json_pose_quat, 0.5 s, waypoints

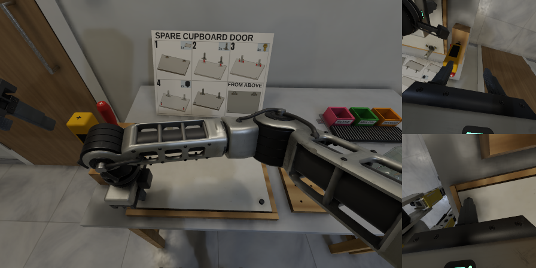R 275 154 891, -1 0 -100, 100 -1 -1, 0. L 325 315 1104, 35 0 -94, 0 100 0, 70. Base. Head 0 50. Camera 117 0 1322, 64 0 -77, 0 -100 0
{"right": {"position": [0.275, 0.154, 0.891], "rotation": [0.004, -0.711, -0.703, 0.001], "gripper": 0.000}, "left": {"position": [0.325, 0.315, 1.104], "rotation": [0.176, 0.002, 0.984, -0.002], "gripper": 0.070}, "base": [0.000, 0.000, 0.000], "head": [0.001, 0.871]}

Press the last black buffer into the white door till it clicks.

{"right": {"position": [0.276, 0.154, 0.880], "rotation": [0.001, -0.712, -0.702, -0.002]}, "left": {"position": [0.325, 0.314, 1.104], "rotation": [0.172, 0.001, 0.985, 0.003]}, "base": [0.000, 0.000, 0.001]}
